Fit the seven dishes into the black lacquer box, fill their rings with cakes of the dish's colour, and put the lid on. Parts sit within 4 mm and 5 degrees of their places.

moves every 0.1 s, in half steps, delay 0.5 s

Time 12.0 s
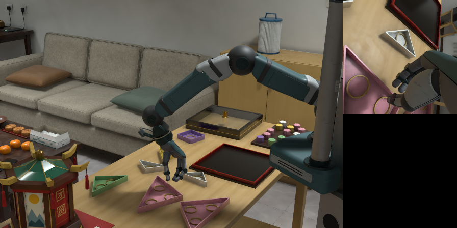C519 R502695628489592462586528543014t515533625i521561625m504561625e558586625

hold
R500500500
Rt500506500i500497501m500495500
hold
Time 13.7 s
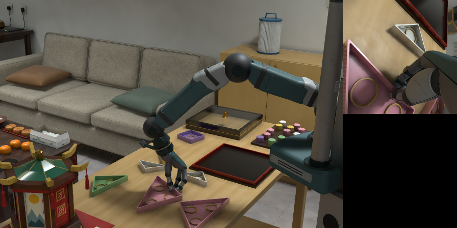C519 R504705628490592462586527542000t515541625i521555625m504555625e555593625

R506400485491478507500
R511402477485464512500
R514420466482450514500
R517442460480440516500
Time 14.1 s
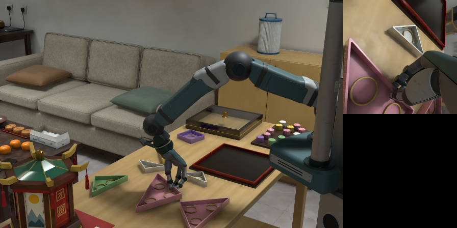C519 R503702628490592462586527542000t515541625i522555625m504554625e556591625

R519464456478432517500
R519478456480428518500
R521490455480428518500
R521496457482428518500
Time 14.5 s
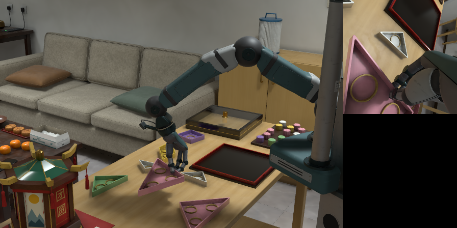C519 R505683625492589455578534553000t516541625i522555625m504554625e563577623

R521500457484428518500
R521502459486426516500
R521502459488426516500
R523502459490426515500
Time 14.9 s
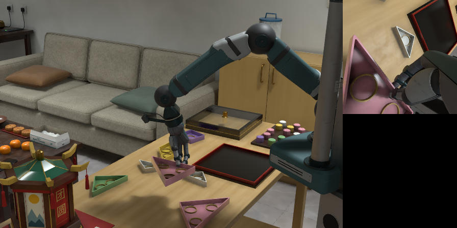C519 R509675615506581442543551575000t516541625i522555625m504554625e571567619

R525500459492426515500
R525500459492426517500
R525500459494426517500
R527502459496426515500
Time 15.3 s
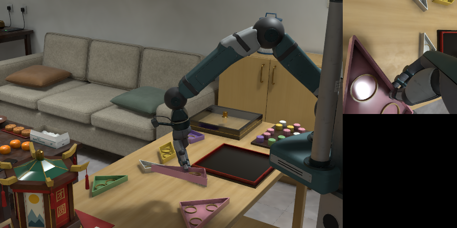C519 R514674605527576441495562578000t516541625i522555625m504554625e576562615

R530502460498424514500
R530500460500426514500
R532500460500426514500
R534500460502426514500
